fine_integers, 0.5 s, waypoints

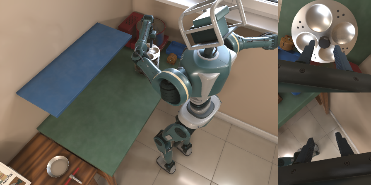R 225 -442 98, 35 -4 -94, -13 -99 -1, 51. L 516 -101 245, -1 0 -100, 86 50 0, 46. Base. Camera -276 743 1242, 43 -41 -80, -70 -72 0
22526,-44222,9811,30696,-2073,5586,5105,51554,-10067,24470,-15610,-27206,31,4555,0,0,0

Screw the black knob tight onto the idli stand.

22544,-44231,9857,30752,-2016,5590,5105,51471,-10049,21459,-10153,-29623,-46,4555,-36,28,4
